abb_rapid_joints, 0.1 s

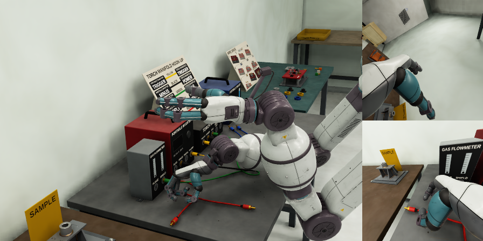R joints 43 13 -38 95 16 -61 70, 765 86 52, 14 61 -78, 97 -25 -3, 14, tips 24 34 133, 26 83 136, 9 54 92. L joints 45 -3 20 133 -2 -66 80, 693 376 548, 95 -31 10, -31 -95 -2, 119, tips 21 14 152, 30 -130 154, 6 -130 154. Torso joints 537. Base. Camera 466 1378 881, 20 -91 -36, -98 -20 -4
T_ROB_R: MoveAbsJ [42.8,13.0,-37.6,94.8,15.7,-60.9,70.1], vmax, fine, tool0;
T_ROB_R: g_MoveTo 13.9;
T_ROB_R: Set_thumb [23.9,34.1,133.1];
T_ROB_R: Set_index [25.9,82.9,135.6];
T_ROB_R: Set_middle [8.7,53.9,92.5];
T_ROB_L: MoveAbsJ [45.1,-3.4,20.5,132.6,-1.8,-65.7,79.8], vmax, fine, tool0;
T_ROB_L: g_MoveTo 119.0;
T_ROB_L: Set_thumb [21.4,13.6,151.9];
T_ROB_L: Set_index [29.9,-129.6,153.6];
T_ROB_L: Set_middle [5.8,-130.1,154.5];
Set_torso [536.8];
Set_base [0.0,0.0,0.0];

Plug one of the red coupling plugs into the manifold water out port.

T_ROB_R: MoveAbsJ [43.3,11.3,-38.1,92.5,14.5,-60.1,70.2], vmax, fine, tool0;
T_ROB_R: g_MoveTo 14.1;
T_ROB_R: Set_thumb [23.6,34.5,132.6];
T_ROB_R: Set_middle [8.7,53.9,92.6];
T_ROB_L: MoveAbsJ [45.1,-3.3,20.5,132.5,-1.7,-65.6,79.8], vmax, fine, tool0;
T_ROB_L: Set_thumb [21.4,13.5,151.9];
T_ROB_L: Set_index [30.0,-129.5,153.6];
Set_base [0.1,0.0,0.0];
